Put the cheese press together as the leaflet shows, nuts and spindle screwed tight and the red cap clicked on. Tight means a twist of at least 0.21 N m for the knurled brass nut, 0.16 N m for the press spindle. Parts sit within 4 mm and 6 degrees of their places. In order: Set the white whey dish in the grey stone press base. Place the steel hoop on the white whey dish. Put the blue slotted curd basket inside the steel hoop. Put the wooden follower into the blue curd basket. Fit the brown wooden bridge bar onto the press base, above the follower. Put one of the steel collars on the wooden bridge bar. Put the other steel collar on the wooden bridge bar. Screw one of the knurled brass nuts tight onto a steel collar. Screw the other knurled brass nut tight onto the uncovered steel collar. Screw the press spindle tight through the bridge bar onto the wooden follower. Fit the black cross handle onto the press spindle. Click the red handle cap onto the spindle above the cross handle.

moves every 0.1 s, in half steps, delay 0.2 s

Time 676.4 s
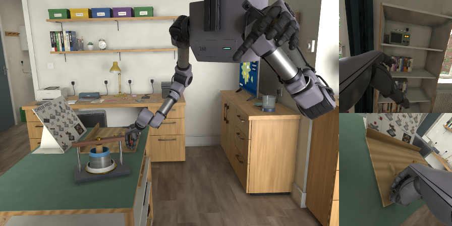C514 R441646641495600495429500570016t515531625i522562626m505562626r489540566l473537560e519550661 L541502396434559454476542588096t515512623i526395624m505394625r484394622l460398603e613548469

Rt503526490i499488495m500489494r500500497l500500497
Rt504533484i499484493m500485492
Rt503531485r500500497l500500497
Rt503531485i499482493m500484492r500500497
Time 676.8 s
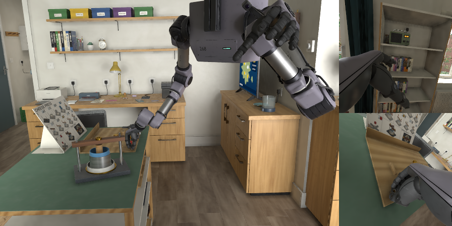C514 R441646641495600495429500570012t515533624i522562625m505561625r489540563l473537557e519550661 L541502396434559454476542588096t515512623i526395624m505394625r484394622l460398603e613548469

R500496500t503530486m500483492l500500498
R500476496503498505500r500500497l500500498
R502454486504498513500
R504440462507496523500r500501497l500501498
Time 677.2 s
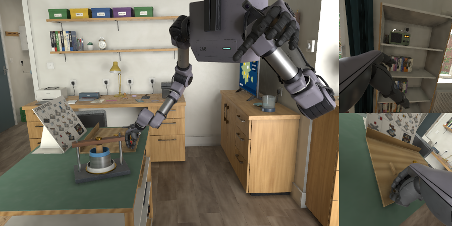C514 R441645641495600495429500570012t515534623i522562625m505561625r489540561l473537555e519550661 L541502396434559454476542588096t515512623i526395624m505394625r484394622l460398603e613548469

R506436439508492530500
R504430422508490530500
R503428416508490525500r500501499l500501498
R499428411504490518500
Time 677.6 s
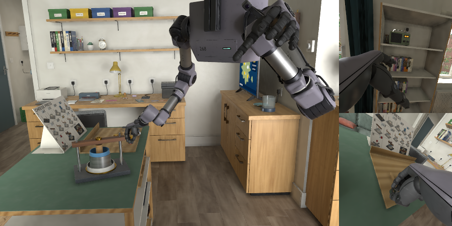C514 R442633633478598499427484566012t515534623i522561625m505561625r488541557l473538553e524549662 L541502396434559454476542588096t515512623i526395624m505394625r484394622l460398603e613548469

R499428411503490510500
R498428414502490504500
R499426411500490500500
R498430414500488496500
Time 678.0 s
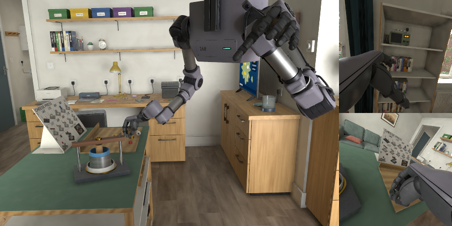C514 R441618616468595501425474561012t515534623i522561625m505561625r488542557l472539551e533554654 L541502396434559454476542588096t515512623i526395624m505394625r484394622l460398603e613548469

R496430415499488489500
R494430411499488480500
R494438414498490474500
R493468432499492471500
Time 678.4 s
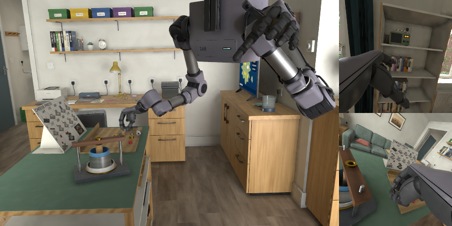C514 R441603598473596499419478554012t515534623i522561625m505561625r488542557l472539551e537561641 L541502396434559454476542587096t515512623i526395624m505394625r484394622l460398603e613548469

R495496453499492471500
R497508477501494479500
hold
hold
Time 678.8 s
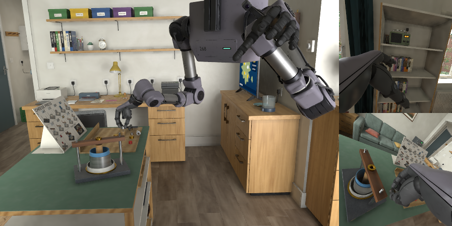C514 R441598585492600497413495549012t515534623i522561625m505561625r488542557l472539551e531568624 L541502396434559454476542587096t515512623i526395624m505394625r484394622l460398603e613548469

hold
R491502487
R483506475
R481512471
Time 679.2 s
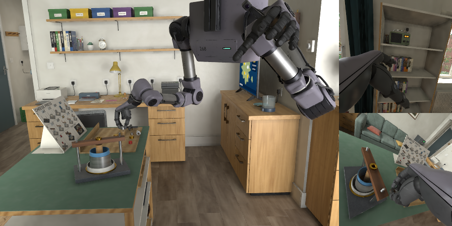C514 R441598585494600497413496549012t515534623i522561625m505561625r488542557l472539551e529569623 L541502396434559454476542588096t515512623i526395624m505394625r484394622l460398603e613548469

R487516478502500499500
R494522487
R497524495
R501526502
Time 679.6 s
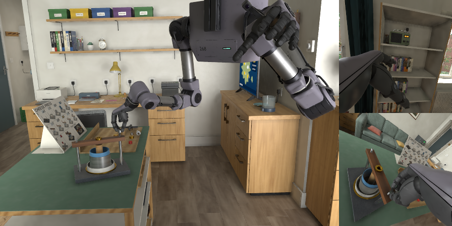C514 R438601579494600498413496549012t515534623i522561625m505561625r488542557l472539551e527570617 L541502396434559454476542588096t515512623i526395624m505394625r484394622l460398603e613548469

R501524502
R501516502
hold
hold
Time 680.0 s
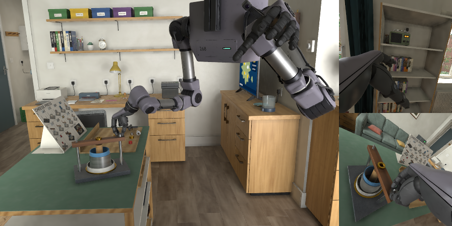C514 R438606579494600498413496549012t515534623i522561625m505561625r488542557l472539551e527570617 L541502396434559454476542588096t515512623i526395624m505394625r484394622l460398603e613548469

Rt502516494i499491497m500491496
Rt500499500i500499500m500499500
R500500500i500501500m500501500
hold
Rt500501500i500501500m500501500
Rt500500499i500501500m500501500
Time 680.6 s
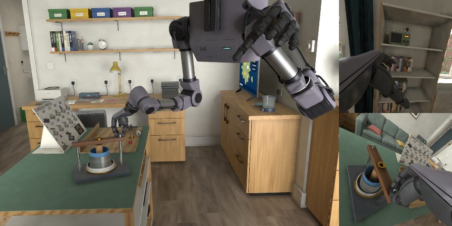C514 R438606579494600498413496549016t515531624i522563625m505563625r488542557l472539551e527570617 L541502396434559454476542588096t515512623i526395624m505394625r484394622l460398603e613548469

Rt500496500i500505500m500505500
Rt500492500i501508500m500508500r500499504l500499504
Rt500493501i501506500m500506500r500498506l500499505
Rt500496501i500502500m500502500r500498506l500500506
Rr500499505l500499504
Rt501500500i500499500l500499503
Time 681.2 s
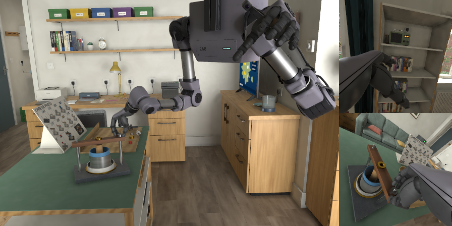C514 R438606579494600498413496549031t515524624i523571625m505570625r489540561l473538555e527570617 L541502396434559454476542588096t515512623i526395624m505394625r484394622l460398603e613548469

Rr500500502
Rl500500501
Rr500500501
R500486500500502504500
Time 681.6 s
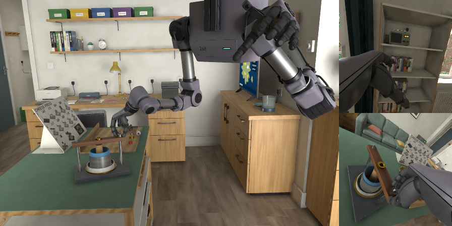C514 R438606579494600498413496549031t515524624i523570625m505570625r489540565l473537559e527570617 L541502396434559454476542588096t515512623i526395624m505394625r484394622l460398603e613548469

R502456499500506509500
R503446521501510515500t500499500
R504458558503514523500
R506486595504516527500
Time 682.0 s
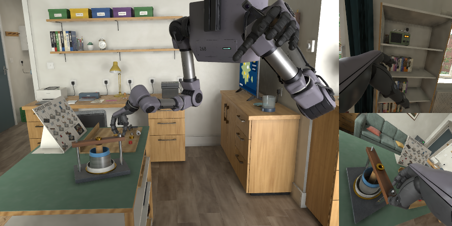C514 R438602580491600498414493550031t515524624i523570625m505570625r489540566l473538559e528570616 L541502396434559454476542588096t515512623i526395624m505394625r484394622l460398603e613548469

R506510608505518524500
R504524614503518521500
R503530615503518516500
R504532616504520513500
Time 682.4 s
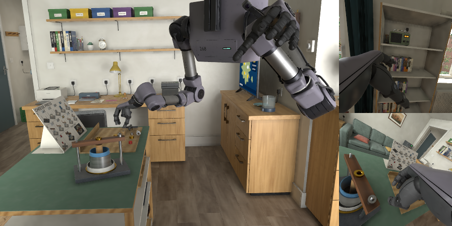C514 R438598595475597502422479559031t515523624i523570625m505570625r489540566l473538559e532566633 L541502396434559454476542588096t515512623i526395624m505394625r484394622l460398603e613547468

R503534615503520510500
R504534612502518508500
R502534613502518504500
R502536613501520502500
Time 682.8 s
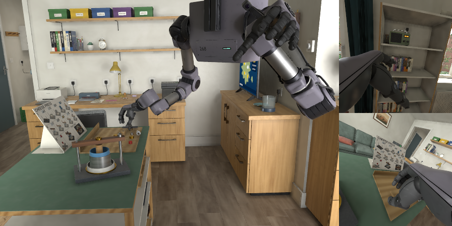C514 R438605622466594508434470569031t515523624i523570625m505570625r489540566l473538559e526550660 L541502396434559454476542588096t515512623i526395624m505394625r484394622l460398603e613547468

R500536609501520502500
R501536611500518500500
R502536613499518498500
R501536611498518496500
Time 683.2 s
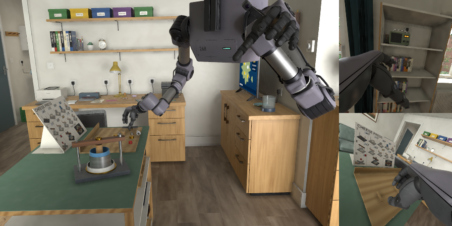C514 R438613645466593513445469577032t515523624i523570625m505570625r489540566l473538559e518538673 L541502396434559454476542588096t515512623i526395624m505394625r484394622l460398603e613548468

R501538611496520495500
R499536612495518494500
R498536610494518492500
R499536612492518488500
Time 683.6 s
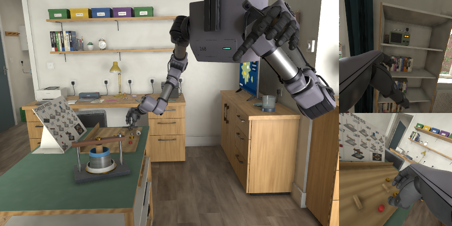C514 R439620665469594515453471584032t515523624i523570625m505570625r489540566l473538559e512530678 L541502396434559454476542588096t515512623i526395624m505394625r484394622l460398603e613548468

R499536612488518486500
R497538613486518485500
R495542612482518482500
R492544593480516483500
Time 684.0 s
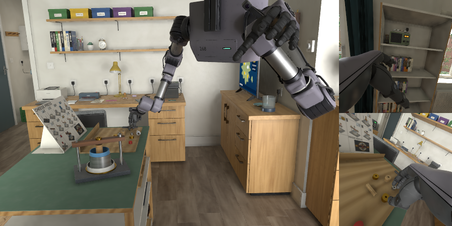C514 R438628691479597511464482591031t515523624i523570625m505570625r489540566l473538559e504522681 L541502396434559454476542588096t515512623i526395624m505394625r484394622l460398603e613548469

R485546570480514483500
R487538537488510488500
R491520513495504494500
hold
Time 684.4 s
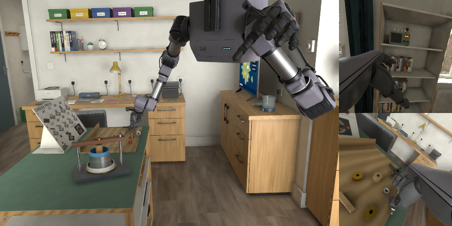C514 R437637707490600501472497596031t515523624i523570625m505570625r489540566l473538559e500526679 L541502396434559454476542588096t515512623i526395624m505394625r484394622l460398603e613548469

hold
R501500497
R496508497
R492520497
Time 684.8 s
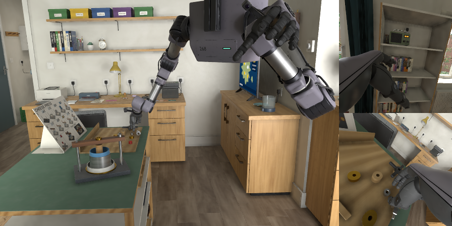C514 R436639709493600498473500596031t515523624i523570625m505570625r489540566l473538559e499529677 L541502396434559454476542588096t515512623i526395624m505394625r484394622l460398603e613548469

R487530495t500503500i500497500m500497500
R487532495t500506500i499494500m500493500
R489524496t500509500i499491500m500490500
R495512498t500510500m500495500
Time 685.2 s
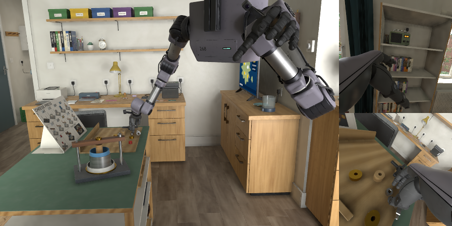C514 R434644709493600498473500596028t515525624i522568625m505568625r489540566l473538559e499537671 L541502396434559454476542588096t515512623i526395624m505394625r484394622l460398603e613548469

Rt500503500i500495500m500495500
Rt500504499i500497499m500497499
Rt502517494i499491497m500491496r500500498l500500498
Rt503530487i499485494m500486492r500500497
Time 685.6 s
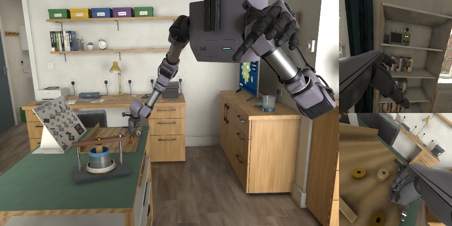C514 R433646708493600498473500596016t515530625i522562626m505561626r489540566l473538559e498539670 L541502396434559454476542588096t515512623i526395624m505394625r484394622l460398603e613548469

Rt504533485i499484493m500484492r500500497l500500497
Ri499482493m500483492r500500497
Rr500500497l500500498
R499488494501498502500r500500497l500500498
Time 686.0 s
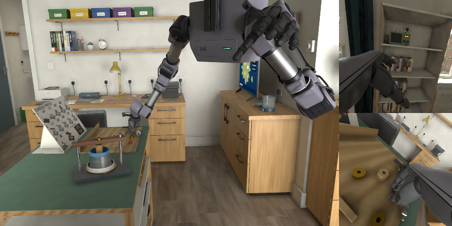C514 R433646708493600498473500596012t515533624i522561625m505560625r489540563l473538557e498539670 L541502396434559454476542588096t515512623i526395624m505394625r484394622l460398603e613548469

R496468482504498507500r500500497l500500498
R490454456509496513500
R482452422512492521500t503530487r500501498l500501498
R477458398513488522500
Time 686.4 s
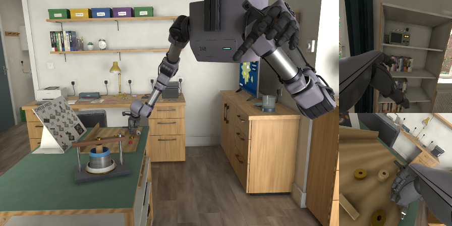C514 R433643707491600500473498596012t515533624i522561625m505560625r489540559l473538554e499536672 L541502396434559454476542588096t515512623i526395624m505394625r484394622l460398603e613548469

R475462390513488522500t503529487i499483493m500484492r500501498l500501498
R472464389510490520500
R472464389508490516500t503528488i499484494r500501499l500501499
R470462390507488514500r500502499l500501499
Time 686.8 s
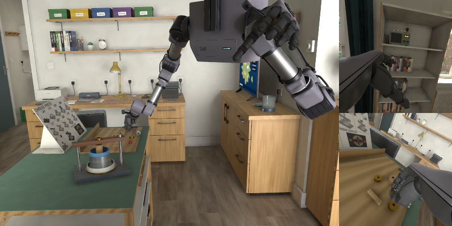C514 R428634689477597508467485593012t515533624i522561625m505560625r488541557l473539552e502532676 L541502396434559454476542588096t515512623i526395624m505394625r484394622l460398603e613548469

R472464389505488511500l500501499
R470464390504488509500
R469464391504488507500
R470464390503490505500
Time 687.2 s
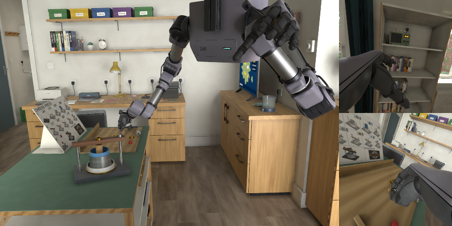C514 R422626667466594511463476590012t515533624i522561625m505560625r488543556l472540551e504538672 L541502396434559454476542587096t515512623i526395624m505394625r484394622l460398603e613548469

R471464392501490502500
R470464390500488500500
R470464392500488500500
R470466392500488500500
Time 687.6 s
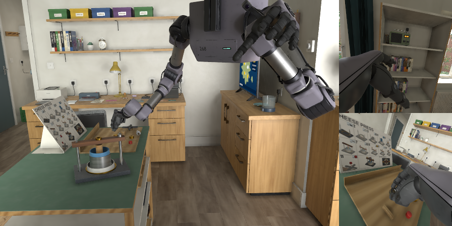C514 R416617641462592509456473586012t515533624i522561625m505560625r488543556l472540550e504550661 L541502396434559454476542587096t515512623i526395624m505394625r484394622l460398603e613548469

R469464391499488498500
R469464391498488496500
R469464395500490496500
R469466395498490492500
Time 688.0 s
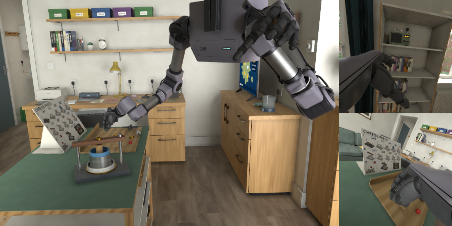C514 R410610619463593506448474582012t515533624i522561625m505560625r488543556l472540550e502560645 L541502396434559453476542587096t515512623i526395624m505394625r484394622l460398603e613548469

R470466392497488490500
R469466391497488486500
R467466392498488483500
R465466392497488481500
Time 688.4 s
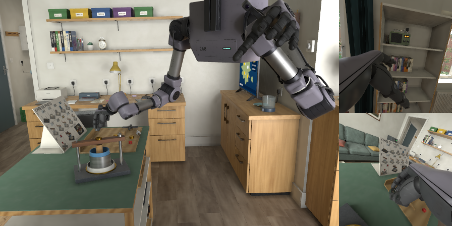C514 R404603600467594503442477578012t515533624i522561625m505560625r488543556l472540550e499566630 L541502396434559453476542587096t515512623i526395624m505394625r484394622l460398603e613548469

R467468392497488477500
R469482401498490474500
R475504426497492477500
R485516456498494483500
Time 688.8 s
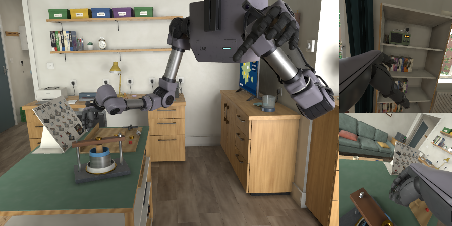C514 R398596574483598499432489572012t515533624i522561625m505560625r488543556l472540550e487567602 L541502396434559453476542587096t515512623i526395624m505394625r484394622l460398603e613548469

hold
R498502496
hold
R500500500500500500500
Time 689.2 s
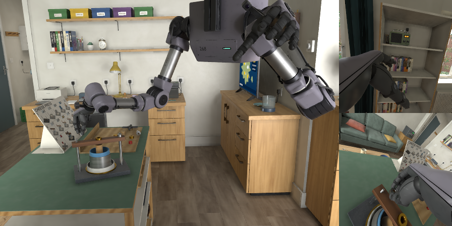C514 R395598566493600498429496570012t515533624i522561625m505560625r488543556l472540550e484565595 L541502396434559454476542587096t515512623i526395624m505394625r484394622l460398603e613548469

R495502494
R483504484
R476508478502500499500
R479512479
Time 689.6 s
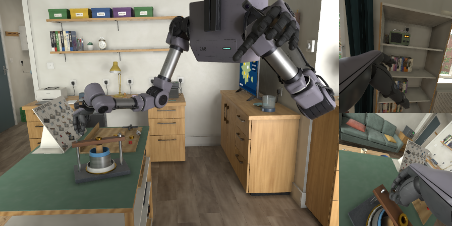C514 R395599566493600498429496570012t515533624i522561625m505560625r488543556l472540550e483565595 L541502396434559454476542588096t515512623i526395624m505394625r484394622l460398603e613548469

R488518486t503527489
R495522494
R497524499
R500526500
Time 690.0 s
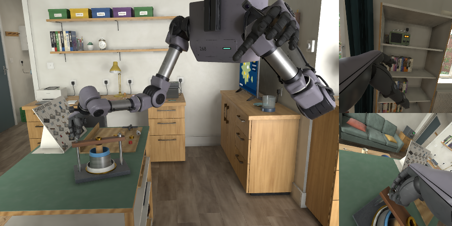C514 R391602562493600499429496570012t515533624i522561625m505560625r488543556l472540550e480563589 L541502396434559454476542588096t515512623i526395624m505394625r484394622l460398603e613548469

R500520500
R500510500
hold
hold
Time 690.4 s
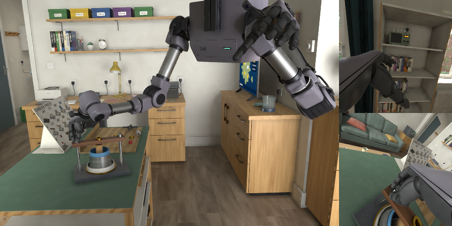C514 R391606562493600499429496570012t515533624i522561625m505560625r488543556l472540550e481563589 L541502396434559454476542588096t515512623i526395624m505394625r484394622l460398603e613548469

Rt503525491i499486495m500486494
Rt501512496i499494498m500494497
Rt500500499i500501500m500501500
Rt500499500
hold
Ri500501500m500501500
Rt500499500i500502500m500502500
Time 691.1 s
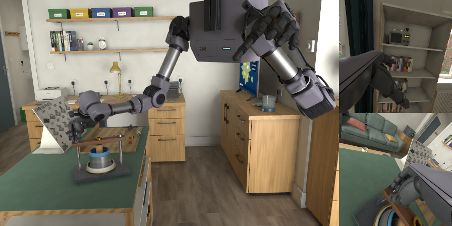C514 R391606562493600499429496570017t515530624i522562625m505562626r488543556l472540550e481563589 L541502396434559454476542588096t515512623i526395624m505394625r484394622l460398603e613548469

Rt500495500i501506500m500506500r500499502l500499501
Rt500492500i501507500m500508500r500499505l500499504
Rt500492500i500505500m500506500r500499505l500499504
Rt500497500r500499505l500499505
Rr500499505l500499505
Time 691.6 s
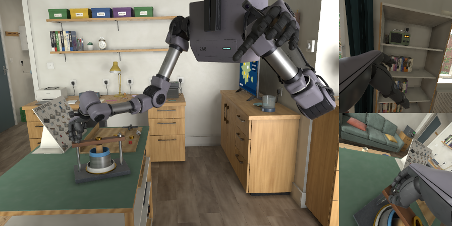C514 R391606562493600499429496570027t515526624i522568625m505567625r488542558l473539552e481563589 L541502396434559454476542588096t515512623i526395624m505394625r484394622l460398603e613548469

Rt500502500r500499504
Rr500499503l500500502
Rl500500501
hold
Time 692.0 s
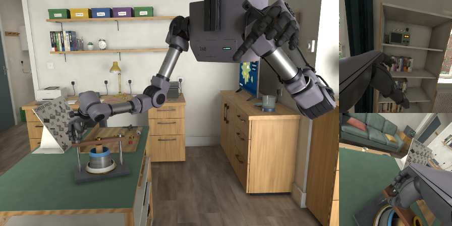C514 R391606562493600499429496570031t515523624i523570625m505570626r489540565l473538559e481563589 L541502396434559454476542588096t515512623i526395624m505394625r484394622l460398603e613548469

hold
R500470500500502504500
R504446505501502511500t500498500i500502500m500502500
R517448534503504521500t500495500i500504500m500504500
R533472571505506524500t500496500
R544498599505506524500
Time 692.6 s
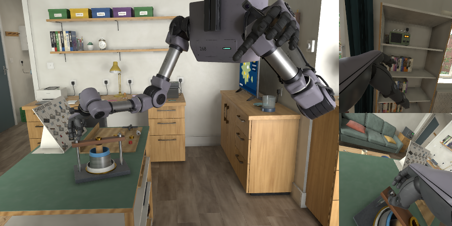C514 R391600562490599499429493571032t515524624i523571625m505571626r489540566l473538559e482564590 L541502396434559454476542588096t515512623i526395624m505394625r484394622l460398603e613548469

R545514605503506523500i500501500
R546526607503506521500
R543528606503506516500
R542530604503506512500
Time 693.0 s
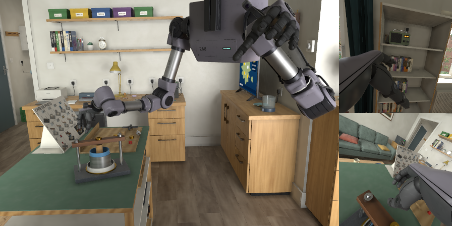C514 R397598579473596503435480573039t515520624i523574625m505574626r489540566l473538559e492569608 L541502396434559454476542588096t515512623i526395624m505394625r484394622l460398603e613547468

R541532607503506510500
R542534604502506508500
R540532600
R541532602501506502500
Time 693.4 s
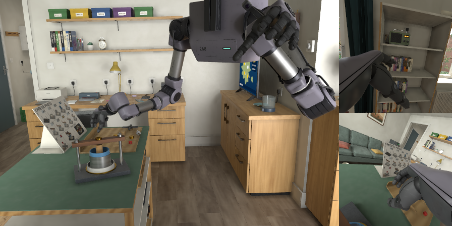C514 R406604601464593506440472575039t515520624i523574625m505574626r489540566l473538559e501566632 L541502396434559454476542588096t515512623i526395624m505394625r484394622l460398603e613547468

R539532603500506500500
R539534603499506498500
R539534603501506497500
R540534605500506496500
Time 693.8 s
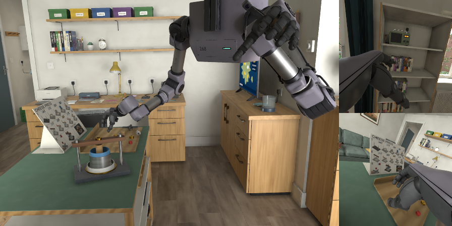C514 R414610622462592507444471577039t515520624i523574625m505574626r489540566l473538559e507557652 L541502396434559454476542588096t515512623i526395624m505394625r484394622l460398603e613547468

R540536605500506496500
R539534606499506494500
R537534602497506490500
R537534602497506486500
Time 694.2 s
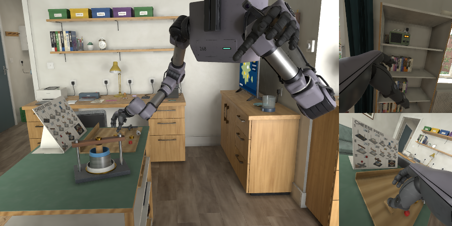C514 R422618643464593509446472579039t515520624i523574625m505574626r489540566l473538559e508544667 L541502396434559454476542588096t515512623i526395624m505394625r484394622l460398603e613547468

R538536604497506484500
R539536606496506482500
R535534603494506478500
R533538604492506475500
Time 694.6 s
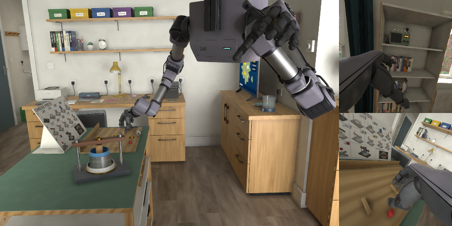C514 R431626667474596508447479582039t515520624i523574625m505574626r489540566l473538559e506530678 L541502396434559454476542588096t515512623i526395624m505394625r484394622l460398603e613548468

R528540598491506473500
R516544574491506473500
R503544547493504477500
R498530519496502487500
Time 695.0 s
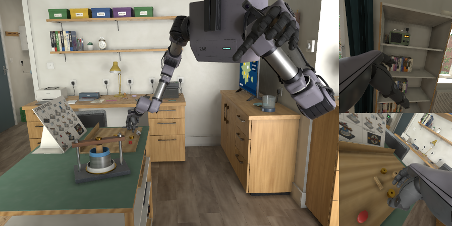C514 R437633686489599504448491585039t515520624i523574625m505574626r489540566l473538559e504525680 L541502396434559454476542588096t515512623i526395624m505394625r484394622l460398603e613548469

hold
hold
hold
R493512495
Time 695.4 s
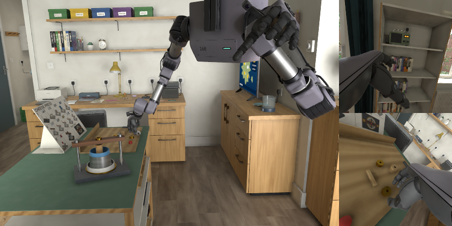C514 R438640692500600500449500586039t515520624i523574625m505574626r489540566l473538559e502528678 L541502396434559454476542588096t515512623i526395624m505394625r484394622l460398603e613548469

R487526491t500501500i500498500m500498500
R486534489t500505500i499494500m500494500
R490528494t500508500i499491500m500491500
R494518496t500510500i499490500m500490500
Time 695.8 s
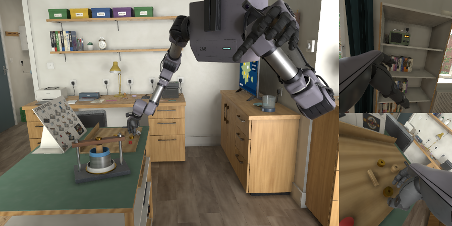C514 R437642691500600500449500586039t515520624i523574625m505574626r489540566l473538559e503532676 L541502396434559454476542588096t515512623i526395624m505394625r484394622l460398603e613548469

Rt500509501i500500499m500494500
Rt501504499i500497499m500497499
R500502500t502518494i499490497m500491496r500500498l500500498
Rt503529487i499483495m500485492r500500497
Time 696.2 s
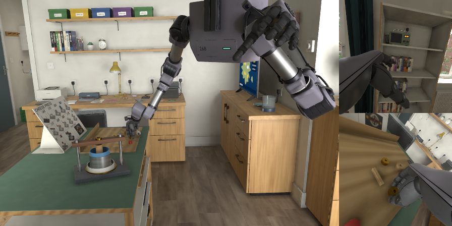C514 R435646690500600500449500586024t514526625i522566626m505566626r489540566l473538559e503537672 L541502396434559454476542588096t515512623i526395624m505394625r484394622l460398603e613548469

Rt504533486i499483494m500483492r500500497l500500497
Rt503531488i499484495m500484493r500500497
Rt503523492i499487496m500487495r500500497l500500498
R499496498r500500497l500500498
